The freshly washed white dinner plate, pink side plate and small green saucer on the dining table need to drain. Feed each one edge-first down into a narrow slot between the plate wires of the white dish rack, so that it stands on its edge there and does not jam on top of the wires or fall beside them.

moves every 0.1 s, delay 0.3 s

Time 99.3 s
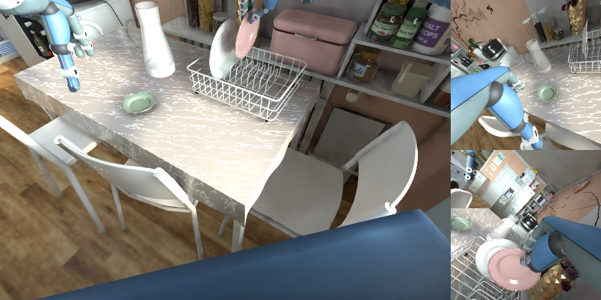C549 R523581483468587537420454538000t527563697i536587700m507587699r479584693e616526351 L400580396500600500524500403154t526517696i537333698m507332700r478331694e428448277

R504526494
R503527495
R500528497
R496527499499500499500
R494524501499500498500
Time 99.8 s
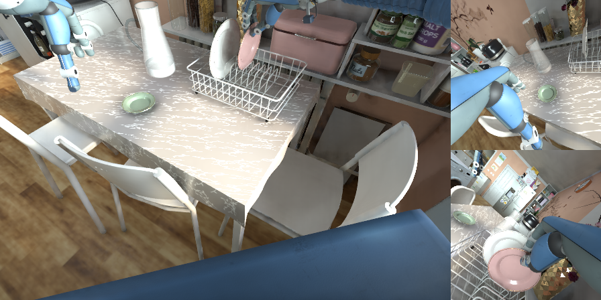C549 R526593482467587537420453538000t527563697i536587700m507587699r479584693e619532350 L400580396500600500524500403154t526517696i537333698m507332700r478331694e428448277

R491519502498500497500
R492513503498500496500
R493506502
hold
R499498498500501498500
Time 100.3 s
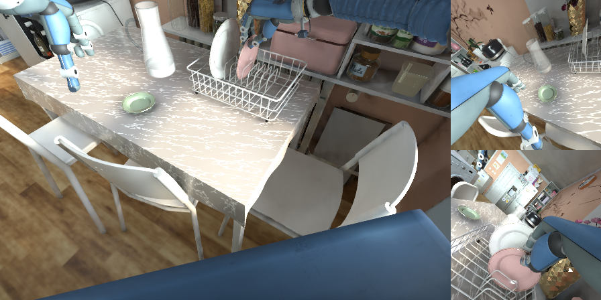C550 R524604483469588535419456539000t527563697i536587700m507587699r479584693e614537352 L400580396500600500524500403154t526517696i537333698m507332700r478331694e428448277

R499498497
hold
R499498498
R499499499t501513496i500491497m500498499r500499500
R499500499t500499500i500499500m500499500r500499500
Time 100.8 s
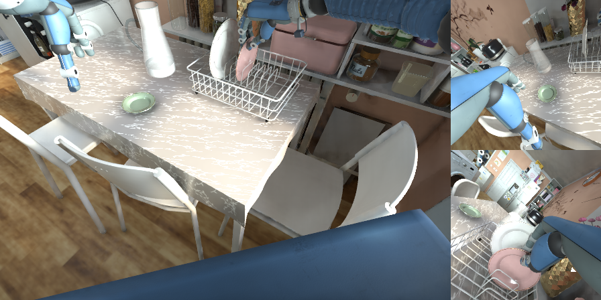C549 R523605483471589534418458539000t527563697i536587700m507587699r479584693e612536353 L400580396500600500524500403154t526517696i537333698m507332700r478331694e428448277

R498501499t500499500i500501500m500501500r500502500
Rt500498500i500503500m500503500r500503500
Rt500497500i500504500m500504500r500505500
Rt500492500i500509500m500509500r500511500
Rt500487500i500511498m500513500r500511499
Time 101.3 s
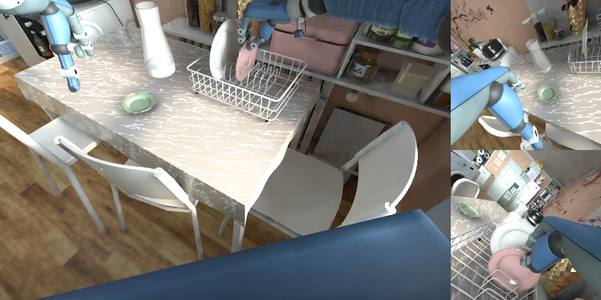C549 R523605484471589535418459539002t527561698i536589700m507588699r479586693e611537353 L400580396500600500524500403154t526517696i537333698m507332700r478331694e428448277

Ri501511499r500512500
Ri501506500r500508501
hold
R499497497m500501501
R498497497r499501500
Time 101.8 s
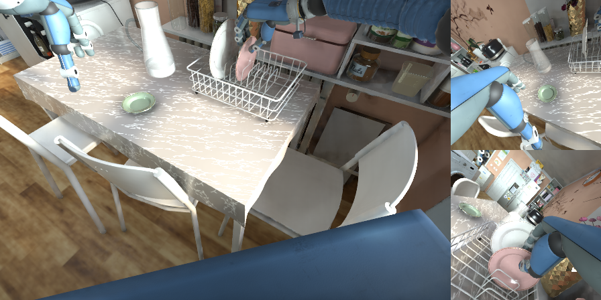C549 R522605484471589535418459539028t526548698i537602699m507602699r479600693e611537353 L400580396500600500524500403154t526517696i537333698m507332700r478331694e428448277

hold
hold
hold
R502484496e494502502
R504470494
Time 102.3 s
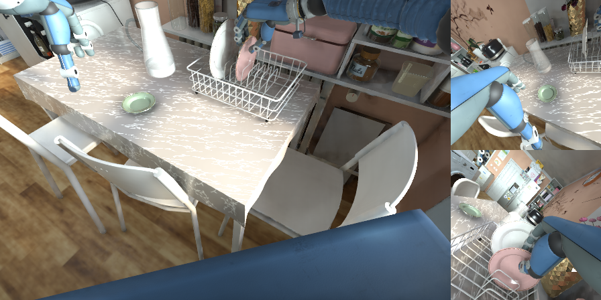C549 R522605483472589535418459539030t527547698i537603699m507603700r478603694e611537353 L400580396500600500524500403154t526517696i537333698m507332700r478331694e428448277

R504454490
R500447483t500499500r500501500
R489451470499500500500
R476460457497500501500
R463471448496499501500
R455480446496499500500
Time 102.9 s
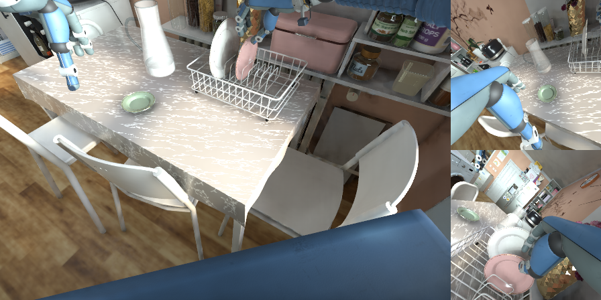C549 R523591480471589535418458540030t527547698i537603699m507603700r478604694e618525350 L400579395500600500524500403154t526517696i537333698m507332700r478331694e428448277

R448491452496499500500
R442503459496499500500
R437514468496499500500
R434521474496499501500
R434526480
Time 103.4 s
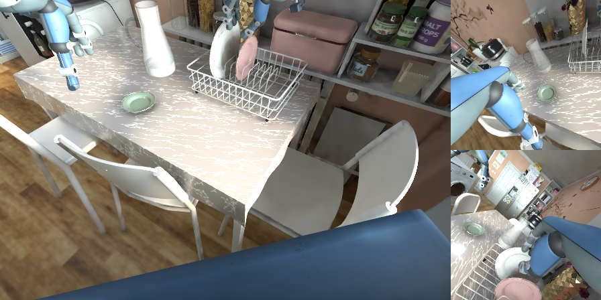C549 R510582462471590533419459542031t527546698i537603699m507603700r478604694e621511345 L400579396500600500524500403154t526517696i537333698m507332700r478331694e428448277

R435529484497500501500
R435531486
R435533488498500501500
R435534490499500501500
R436534491499500501500
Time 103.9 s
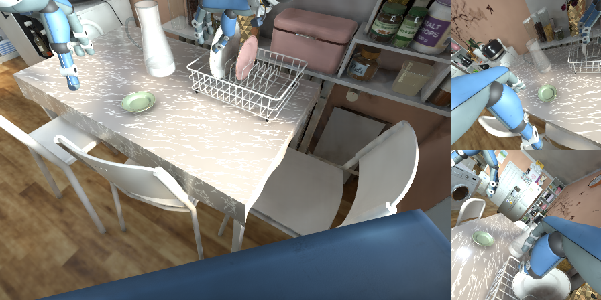C549 R484591452470591527419460544031t527546698i537603699m507603700r478604694e606506350 L401579396500600500524500403154t526517696i537333698m507332700r478331694e429448277

R436534491499500501500
R436534490499500501500
R436534490499501502500
R436534490499501502500
R437534491
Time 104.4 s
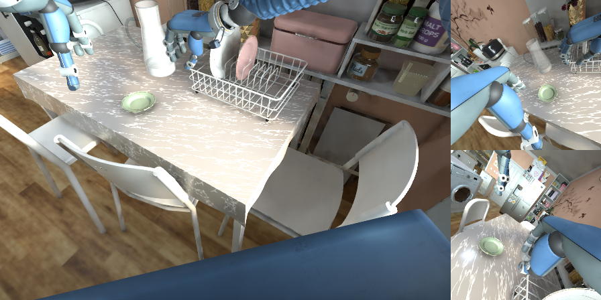C549 R458606448470592523419462545031t527546698i537603699m507603700r478604694e583512356 L401579396500600500524500403154t526517696i537333698m507332700r478331694e429448277

R437534491500501501500
R438533491500501502500
R441532491500501502500
R452526492500501502500
R465518494
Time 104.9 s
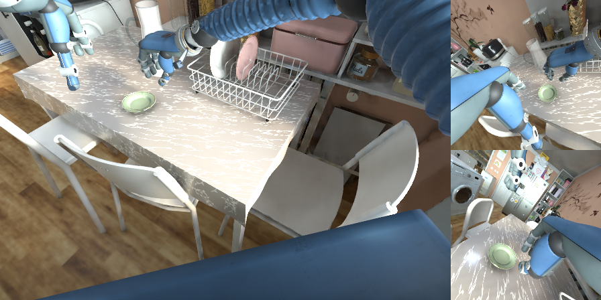C549 R429622444470593520419464547031t527546698i537603699m507603700r478604694e553527357 L401579396500600500524500403154t526517696i537333698m507332700r478331694e430448277

R481509496
hold
hold
hold
hold
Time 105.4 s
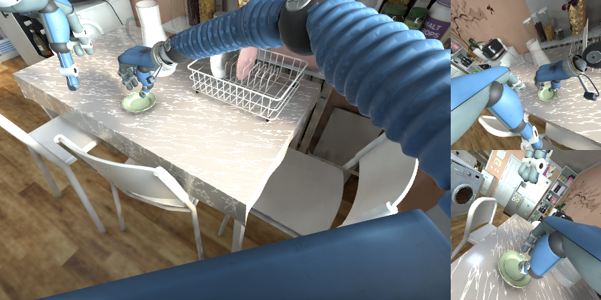C549 R413632441469593518420464548031t527546698i537603699m507603700r478604694e540537354 L401579396500600500524500403154t526517696i537333698m507332700r478331694e430448277

hold
R500508499
R500519500
R500528499
R502529498
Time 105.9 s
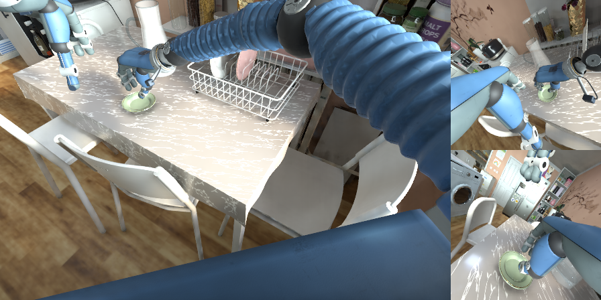C549 R412632441468593519421463548031t527546698i537603699m507603700r478604694e540537354 L401579396500600500524500403154t526517696i537333698m507332700r478331694e430448277

R508519493500498500500
R516509486500495500500
R527501478500490499500
R536499470499485499500t500498501
R542499465499481499500
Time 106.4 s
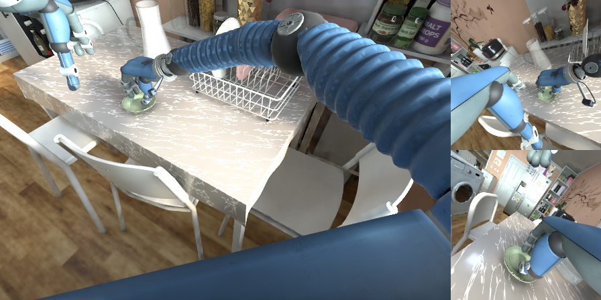C549 R413643441469593518420463547029t527548697i537603699m507603700r478604694e541547354 L401579396500600500524500403154t526517696i537333698m507332700r478331694e430448277

R545499461498479499500
R546499460498478499500t499496501
R546498459498478500500t499496501
R546498460498478500500t499496501
R546500459498478500500
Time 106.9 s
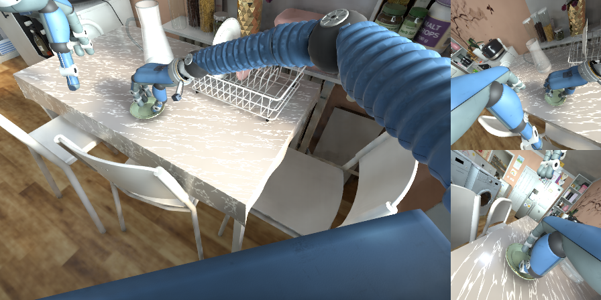C549 R426643430467594514412465531029t527548698i537603699m507603700r478604694e560547359 L401579396500600500524500403154t526517696i537333698m507332700r478331694e429448277

R545500459497478500500t500497501e535525494
R545500458497478500500
R544500457497478499500t501497500
R544501457498479499500
R543501456498479499500t502498500
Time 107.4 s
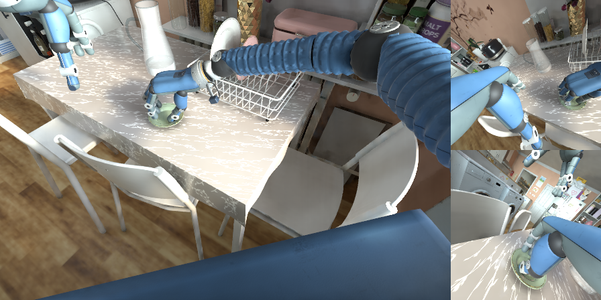C549 R446643412465594503406465500031t525546698i537603699m507603700r478604694e586555358 L401580396500600500524500403154t526517696i537333698m507332700r478331694e429448277

R542500455497479499500
R541500455497479499500
R540500454497478499500
R539500453498479499500e512506496
R537500451498479498500e509506497
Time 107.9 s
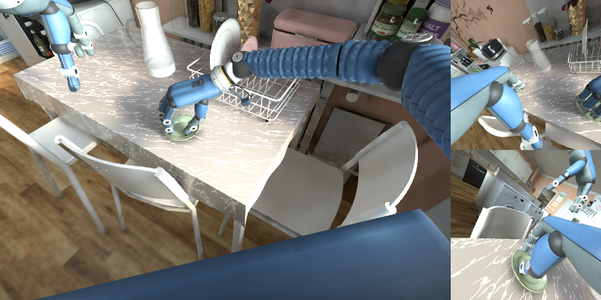C549 R464643394466594492410465473032t527545698i537603699m507603700r478604694e599557356 L401580396500600500524500403154t526517696i537333698m507332700r478331694e429448278

R535500450498479498500t501499500
R533500449498479498500
R530500447499479498500
R526500446500479497500
R520500444500479496500
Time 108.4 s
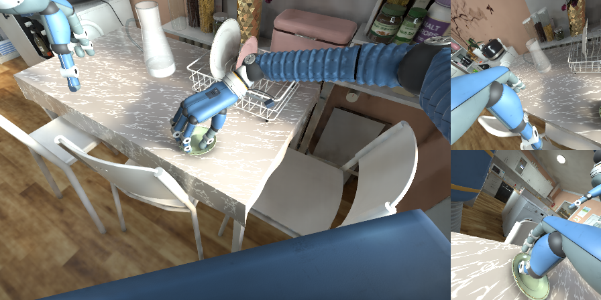C549 R479643375470594483421465449032t527545698i537603699m507603700r478604694e608557354 L401580396500600500524500403154t526517696i537333698m507332700r478331694e429448278

R514500444501480494500t500500501e490494504
R507501452506484491500
R500502462510488488500
R496503470514491486500
R493503473515492487500t501500500
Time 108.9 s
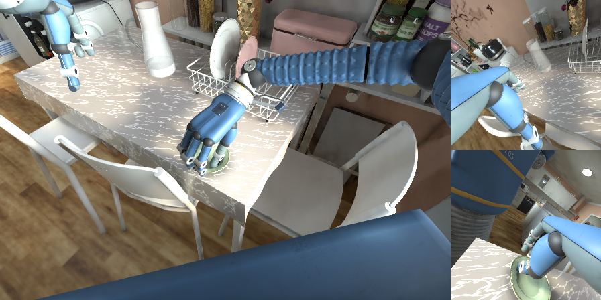C549 R489643353479595478438470428031t527546698i537603699m507603700r478604694e609552354 L401580396500600500524500403154t526517696i537333698m507332700r478331694e429448278

R492502473512492491500t501501499
R491500474507492495500t502501499
R494499481502494499500
Rt502501500
hold
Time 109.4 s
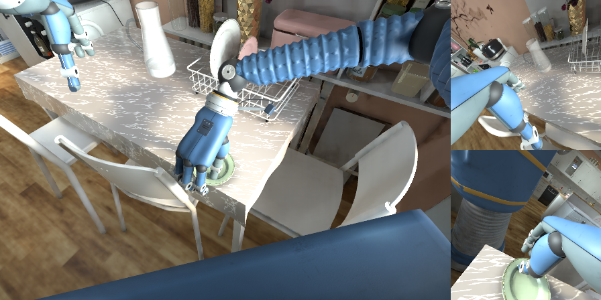C549 R489645343497600496444495417032t526545699i537603699m507603700r478604694e601540357 L401580396500600500524500403154t526517696i537333698m507332700r478331694e429448278

Rt500501500
hold
hold
R497501498506500496500t500502499m500499499r500494500
R493502497513500491500t500505499i500498500m501498499
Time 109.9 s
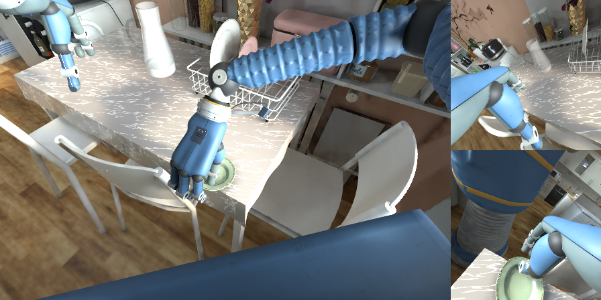C549 R488645339498600498448497414031t527546698i537603699m507603700r478604694e598538358 L401580396500600500524500403154t526517696i537333698m507332700r478331694e429448278

R490503496519500488500t500505499e455460505
R490503496522499487500m500499500e446456503
R491503496522499487500m500499500
R493502497522499487500r500499500
R495502497521500488500t499502500i500499500m500499500
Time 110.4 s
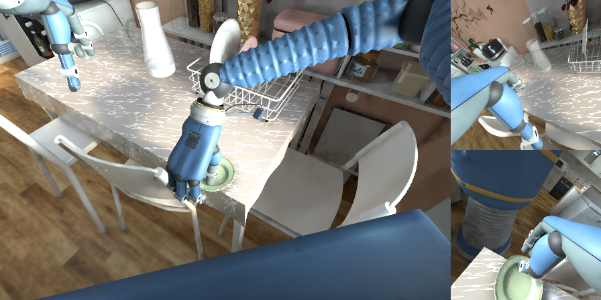C549 R486647339508599511448514415026t527550697i537601699m507602699r478599694e586527359 L401580396500600500524500403154t526517696i537333698m507332700r478331694e429448278

R497502497521500488500m500499500
R499503497520499488500t500503500i500498500m500498500e435469484
R500503497519499488500t500499501r500496500
R500502498518499489500t500501501i500496500m500496500r500495500
R500501499516499491500t499502501m500496501r500495500
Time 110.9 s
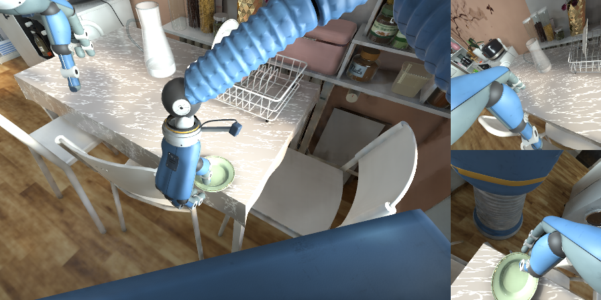C549 R485648340524589539454546424022t527552697i537600699m507600699r478598694e564511356 L401580396500600500524500403154t526517696i537333698m507332700r478331694e429448278

R501501499514499493500t500504500i500496500r500494500
R502501499511499494500t500504500i500496500m500496500r500495500
R501500499509499495500t500504500i500496500m500494500r500494500
R501500499508500495500t500504500i500496500r500495500
R501499499507500496500t500504500i500496500m500495500e478504492
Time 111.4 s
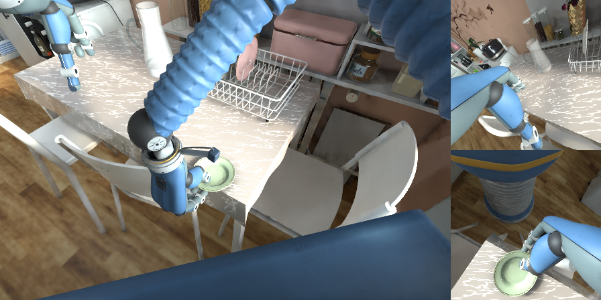C549 R486648341537571560463570439015t526555698i537596699m507596700r478591694e538501347 L401580396500600500524500403154t526517696i537333698m507332700r478331694e430448278

R501500499506500496500t500504500i500496500m500494500
Rt500504500i500496500
Rt500505500i500495500m500500499
R501498499501500500500t500502500i500499500m500498499r500499500
Rt501511496i500495498m500495498r500497500
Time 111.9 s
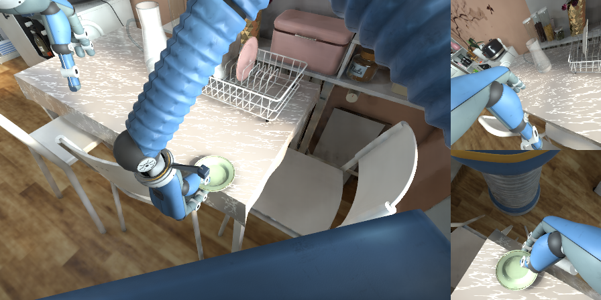C549 R486649342542560568469580449002t527561698i537589700m507587700r478584694e526500341 L401580396500600500524500403154t526517696i537333698m507332700r478331694e430448279

Rt502521492i499489495m500491497
R501499499t503527489i499485494m501490496
R502493501497500502500
R505481504492500505500t502526490i499485494
R507468509486500509500e568490523
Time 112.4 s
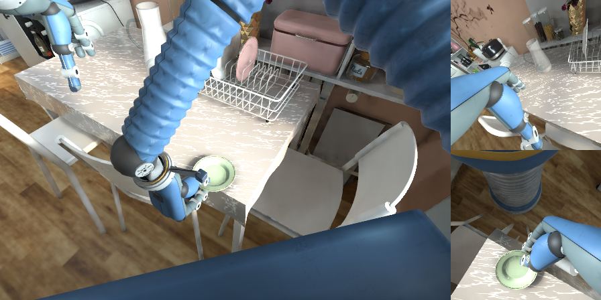C549 R486649342542559569470581450000t527563698i537587699m507586700r478582694e525500340 L401580396500600500524500403154t526517696i537333698m507332700r478331694e430448279

R509460512482500512500e587493527
R510457514480501513500e597501527
R510456515480501513500e595508522
R511456518481503513500e591516517
R512457522482504514500
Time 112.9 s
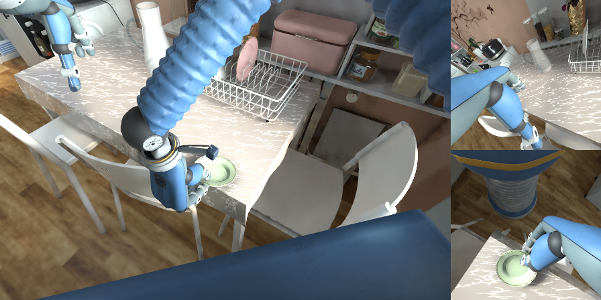C549 R487641344536570561464571440000t527564698i536587699m508585700r478582694e542496346 L401580396500600500524500403154t526517696i537333698m507332700r478331694e430448278

R515458529484507514500
R517459535486510515500
R519462541488513515500
R520465545491516515500e563523494
R521469548494518514500e557520491
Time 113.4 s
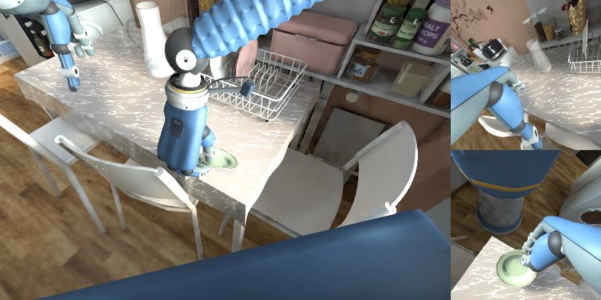C549 R490625350521590537451543424000t527564698i536587699m508585700r478582694e581500353 L401580396500600500524500403154t526517696i537333698m507332700r478331694e429448278

R521471548496519513500e552519489
R520473548497520513500
R520474548498520513500
R520474548498520514500
R519474547498520514500
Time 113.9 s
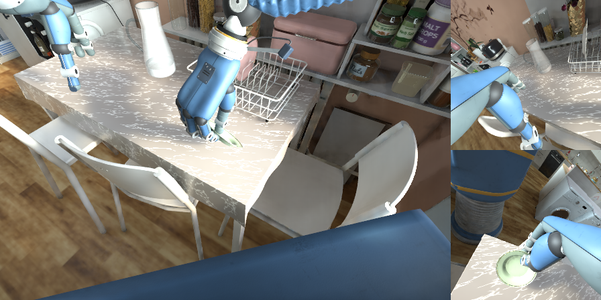C549 R496612367505598521428518433000t527564698i536587699m508585700r478581694e609508350 L401580396500600500524500403154t526517696i537333698m507332700r478331694e428448278

R520474546498519514500
R519474546498519514500
R519475546498519514500e526520489
R519475546498520514500
R520476547498520513500
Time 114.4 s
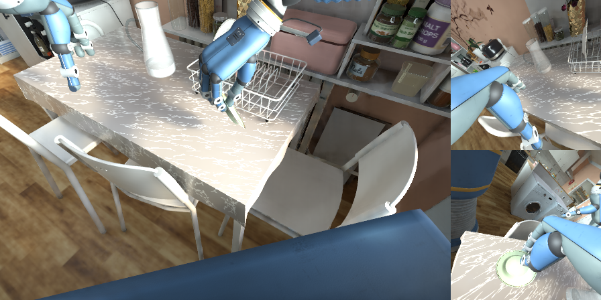C549 R504600389489598516409497458000t527564698i536587699m508585700r478581694e630516342 L401580396500600500524500403154t526517696i537333698m507332700r478331694e428448278

R521476548498520513500
R522478550498519514500
R523479552498519514500
R525483554498519514500
R527486556498519514500
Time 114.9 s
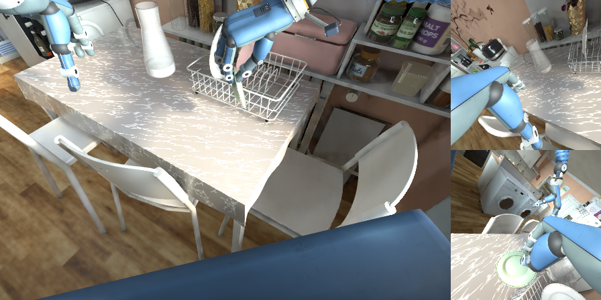C549 R510592407476596516404479482000t527564698i536587699m508585700r478581694e638521338 L400580396500600500524500403154t526517696i537333698m507332700r478331694e428448278

R528490557498518513500
R530494557499517512500e498525505
R530497558499516511500e494526507
R530501557499515510500e489527511
R530504556499514509500
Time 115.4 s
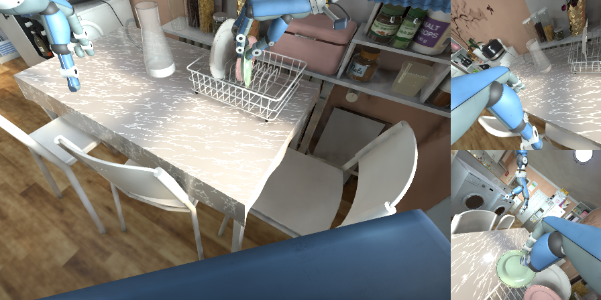C549 R519585430462590519409460509000t527564698i536587699m508585700r478581694e642527336 L400580396500600500524500403154t526517696i537333698m507332700r478331694e428448278

R530506556499514509500
R530507555500514509500
R529507554500513508500
R526507547500512507500
R520505537500510506500
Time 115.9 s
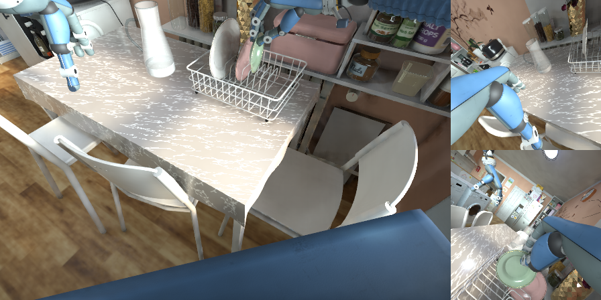C549 R532586458452584525421446530000t527564698i536587699m508585700r478581694e638538340 L400580396500600500524500403154t526517696i537333698m507332700r478331694e428448277

R513503524
hold
R500498503501503500500
hold
hold
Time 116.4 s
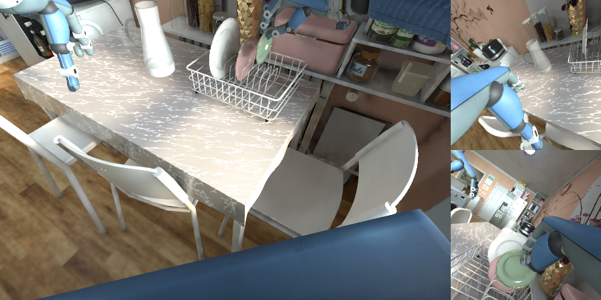C550 R541589475448580529431440541000t527564698i536587699m508585700r478581694e632544343 L400580396500600500524500403154t526517696i537333698m507332700r478331694e428448277

hold
hold
R504505495501497501500
R509514492502496501500
R511523491502496502500
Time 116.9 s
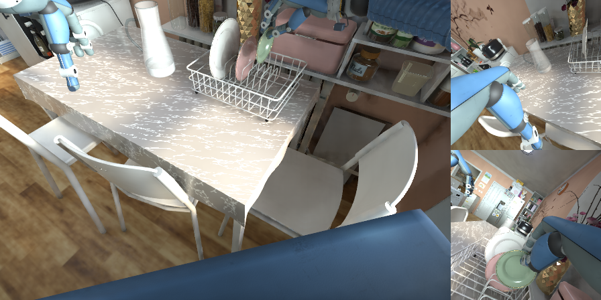C549 R542589476449580531432440542000t527564698i536587699m508585700r478581694e632544343 L400580396500600500524500403154t526517696i537333698m507332700r478331694e428448277

R510528492501497502500
R507527494
R505527494
R503528496
R500529497
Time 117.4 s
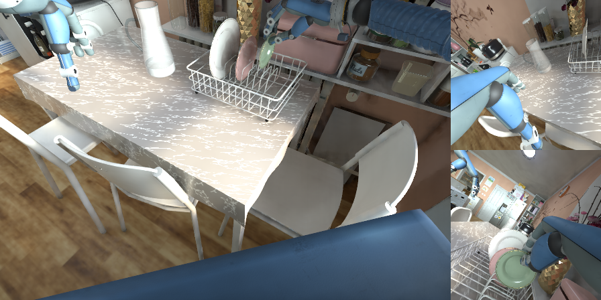C549 R545595474446578531431438538000t527564698i536587699m508585700r478581694e633549342 L400580396500600500524500403154t526517696i537333698m507332700r478331694e428448277

R497529499499500499500
R495526500499500498500
R493520502498500496500
R493514502497501495500t501525490m500492496
R494507501498501495500
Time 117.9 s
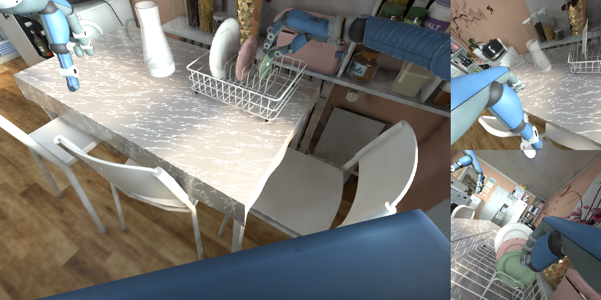C549 R546608473445578530432437537000t527564698i536587699m508585700r478581694e631556343 L400580396500600500524500403154t526517696i537333698m507332700r478331694e428448277

hold
R499498499
hold
hold
hold
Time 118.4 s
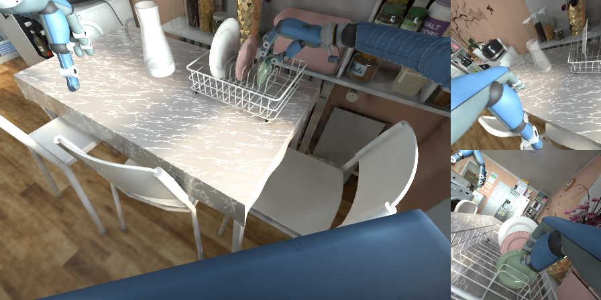C549 R544615474449581528429442539000t527564697i536587699m507585700r478581694e627557345 L400580396500600500524500403154t526517696i537333698m507332700r478331694e428448277

R498499498t500513496i500492497m500496498
R498500498500500500500t500499500i500499500m500499500
Rt500498500i500501500m500501500r500502500
Rt500498500i500503500m500503500r500503500
R499500498t500497500i500504500m500504500r500505500
Rt500492500i500508500m500509500r500511500
